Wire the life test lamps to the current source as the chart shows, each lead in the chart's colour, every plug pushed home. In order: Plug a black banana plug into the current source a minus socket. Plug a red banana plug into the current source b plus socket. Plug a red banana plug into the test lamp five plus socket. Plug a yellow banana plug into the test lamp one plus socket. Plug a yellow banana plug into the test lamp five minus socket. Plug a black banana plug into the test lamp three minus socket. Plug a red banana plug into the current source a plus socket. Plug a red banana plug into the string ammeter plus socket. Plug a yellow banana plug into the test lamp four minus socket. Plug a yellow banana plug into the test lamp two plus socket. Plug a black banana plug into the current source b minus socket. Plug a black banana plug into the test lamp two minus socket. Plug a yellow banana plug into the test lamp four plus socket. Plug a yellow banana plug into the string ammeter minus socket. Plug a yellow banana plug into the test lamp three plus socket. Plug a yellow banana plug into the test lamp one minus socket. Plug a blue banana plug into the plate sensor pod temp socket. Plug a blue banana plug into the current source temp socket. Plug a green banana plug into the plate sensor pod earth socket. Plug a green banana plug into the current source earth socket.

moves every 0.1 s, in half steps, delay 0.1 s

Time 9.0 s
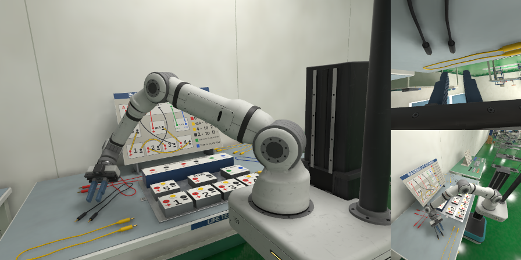C511 R409589431493557418600500491023e476498441

hold
hold
R497518494500502502500
R495536491
R495550489498502500500
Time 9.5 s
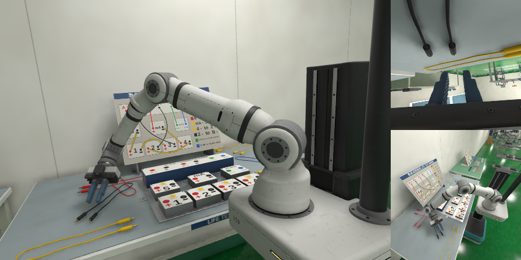C511 R408591430492557419600500490023e475498441

R495548491
R499542494
R500532498
R500518500
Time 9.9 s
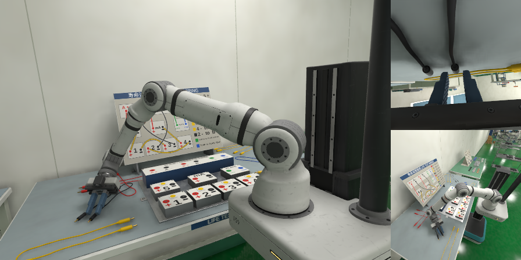C511 R408601429492557418599500490023e472505442

hold
hold
R500500500500500500477
hold
hold
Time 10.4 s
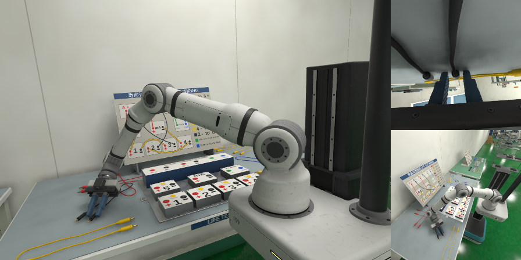C511 R408602429492557418599500490023e472506442

hold
hold
hold
hold
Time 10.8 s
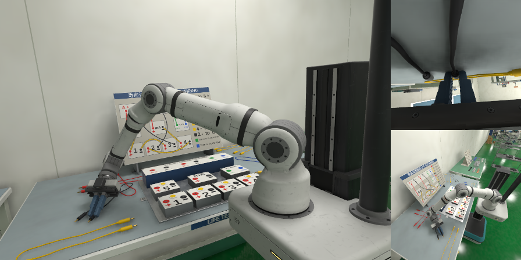C511 R408602429492557418599500490011e472506442

hold
R502472500
R502442502502500500500
R504412504506500499500
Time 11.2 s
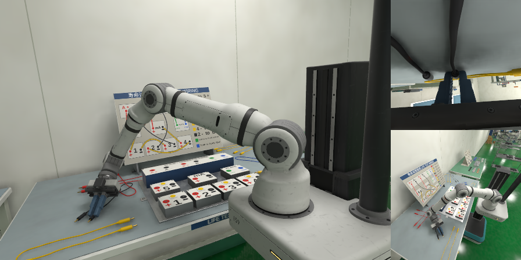C511 R408599429492557418599500490011e474502441

R507400507508500499500
R514390518516498498500
R526388531526498497500
R542398549538498496500
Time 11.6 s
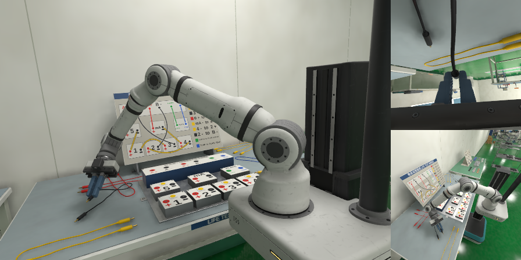C511 R409581431492562422599500490011e479490439

R556414566548500494500
R568438581554500494500
R575456590558498493500
R578474596558498493500
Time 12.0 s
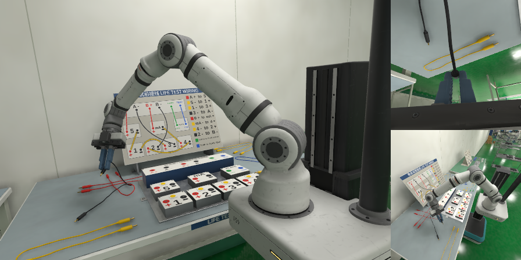C511 R421563445494585448599501490011e496466431

R580482599560498493500
R582490603560498493500
R582494603560498493500
R580498601560498493500
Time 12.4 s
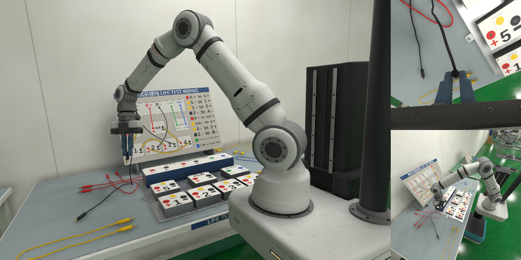C511 R435559463497598481600501491011e505458428

R580500599560500493500
R578504598560500493500
R573508594560500493500
R566518587560498493500
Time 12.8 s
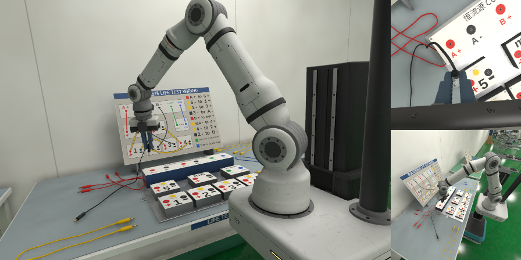C511 R451559483501598521600500491011e514451424

R557528576556498494500
R536550548540498497500
R517570524522500499500
R505574507510500499500
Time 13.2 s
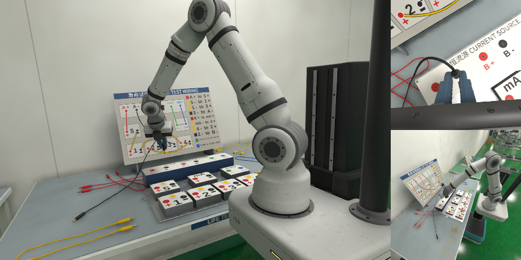C511 R463566498504583555600500493011e513453426

R500558502
R500532500
R502512500
hold
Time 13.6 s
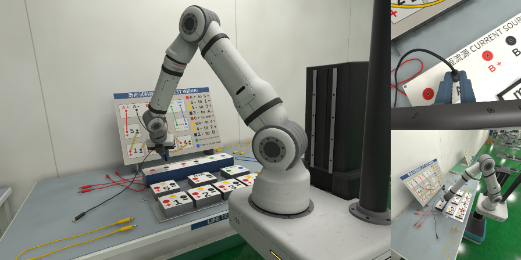C511 R463576499504582558600500493011e508456429

hold
hold
R494510503
R491518505
R493520505
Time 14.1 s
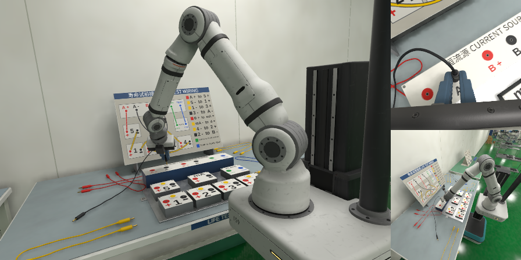C511 R463576499504582557600500493011e508457429

R496516502
R500514500
R500512500
R500508500
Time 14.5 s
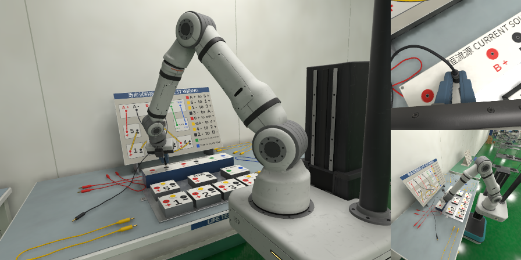C511 R462580499505582557600500492011e505459431

hold
hold
hold
hold
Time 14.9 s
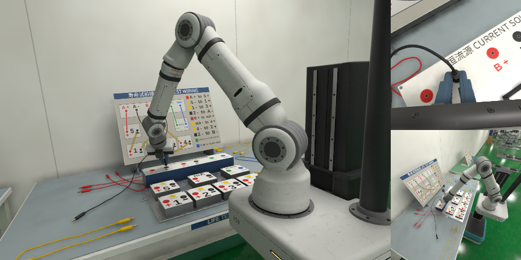C511 R462581499504582558600500492011e505459431

R500512502
R500520502
R498526502
R498524502
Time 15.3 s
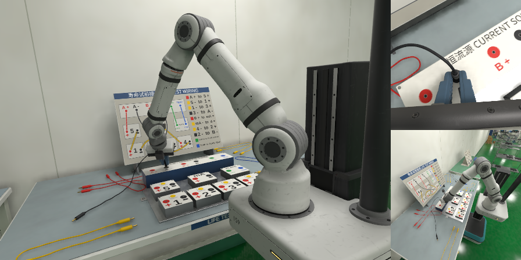C511 R462582499504582558600500492011e504460432

R498524504
R498514502
R500506502
R500500500
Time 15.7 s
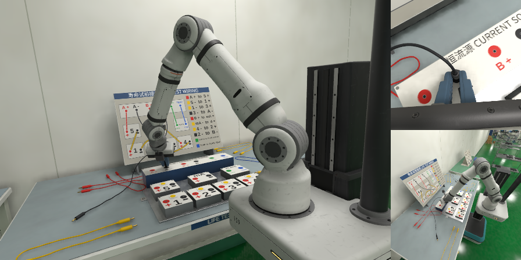C511 R462584499505581558600500492011e503461432

R500498500
hold
hold
hold
hold
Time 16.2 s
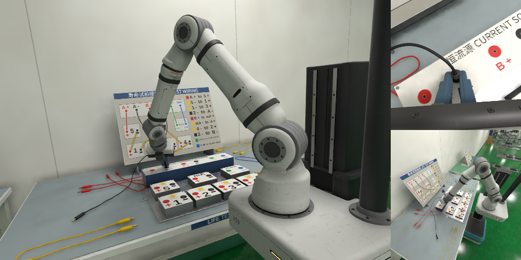C511 R462584500504582557600500493011e504461432

R500498500500500500512
hold
hold
hold
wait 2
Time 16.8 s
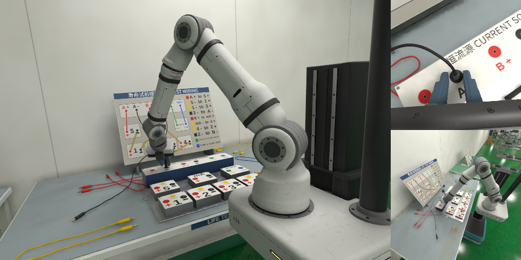C511 R462583500504582557600500493023e504460432

R499488492
R498464482
R496434468
R497412458
R487412455490506501500
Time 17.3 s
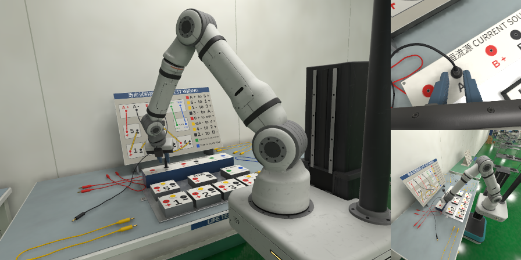C511 R461577496504582557600500493023e507456428

R469428459474518503500
R446452468462528506500
R429474474455532509500
R419488479453534512500
